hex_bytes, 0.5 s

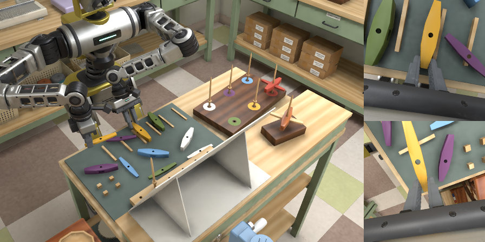R -317 856 845, 0 100 0, 49 0 -87, 14. L -191 936 1027, 28 91 -32, -76 0 -65, 17. Base. Camera 964, 0 67 74, 100 0 0

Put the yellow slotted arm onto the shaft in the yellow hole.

A297F9808800800800FFFAE288D5A17268009D7FF6800800800
